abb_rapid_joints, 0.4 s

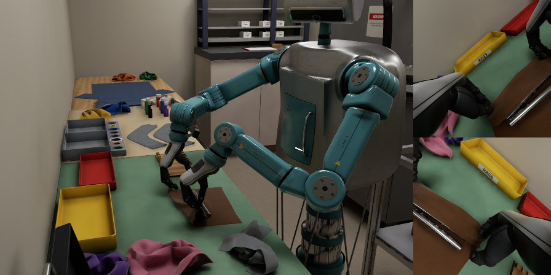R joints 63 28 -70 91 53 -84 59, 482 -104 42, -42 7 -91, 91 2 -42, 40, tips 15 19 124, 21 74 125, 4 75 125. L joints 37 20 -42 108 17 -91 47, 489 101 63, -9 -7 -99, -100 2 9, 0, tips 14 -37 125, 21 -49 125, 4 -46 125. Torso joints 340. Base. Camera 749 1102 589, -27 -91 -31, -96 28 0
T_ROB_R: MoveAbsJ [63.0,27.5,-69.7,91.1,53.1,-83.8,58.6], vmax, fine, tool0;
T_ROB_R: g_MoveTo 39.7;
T_ROB_R: Set_thumb [14.8,19.5,124.2];
T_ROB_R: Set_index [21.3,73.8,124.9];
T_ROB_R: Set_middle [4.0,74.6,125.1];
T_ROB_L: MoveAbsJ [37.5,19.9,-42.1,108.2,17.4,-91.4,46.9], vmax, fine, tool0;
T_ROB_L: g_MoveTo 0.0;
T_ROB_L: Set_thumb [14.2,-37.1,125.2];
T_ROB_L: Set_index [21.0,-48.8,125.1];
T_ROB_L: Set_middle [4.4,-45.8,125.2];
Set_torso [340.2];
Set_base [0.0,0.0,0.0];

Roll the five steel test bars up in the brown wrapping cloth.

T_ROB_R: g_MoveTo 40.0;
T_ROB_R: Set_thumb [14.9,19.2,124.2];
T_ROB_R: Set_middle [4.0,74.7,125.1];
T_ROB_L: MoveAbsJ [37.5,20.0,-42.1,108.2,17.4,-91.4,46.9], vmax, fine, tool0;
T_ROB_L: Set_thumb [16.7,-53.8,119.6];
T_ROB_L: Set_index [19.8,-38.6,121.4];
T_ROB_L: Set_middle [4.7,-41.9,123.1];
